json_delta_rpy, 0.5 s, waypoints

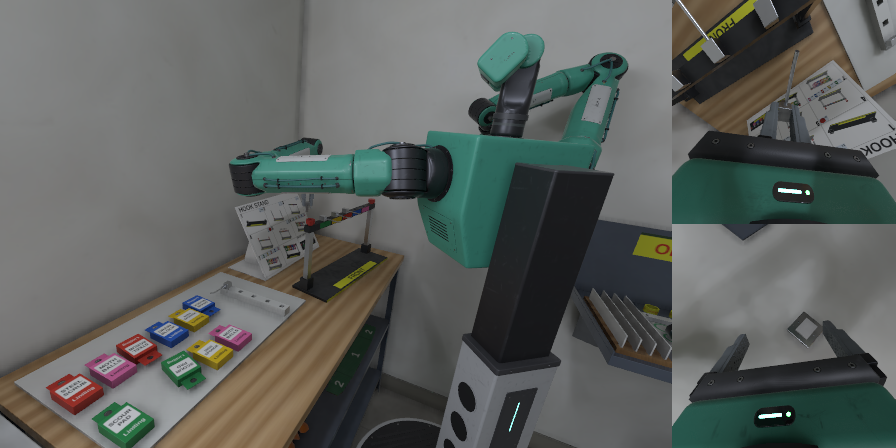R 362 -284 552, 25 -78 -57, 25 63 -74, 110. L 563 384 293, -1 0 -100, -4 100 0, 17. Base. Camera -608 605 608, 91 -27 -31, -25 -96 9

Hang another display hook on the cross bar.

{"right": {"position": {"x": 0.0, "y": -0.8, "z": -0.2}, "rotation": {"roll": 0.0, "pitch": -0.1, "yaw": 0.0}}, "left": {"position": {"x": 38.6, "y": -142.9, "z": 24.5}, "rotation": {"roll": -0.1, "pitch": 0.1, "yaw": 27.4}, "grip": 0.00}}
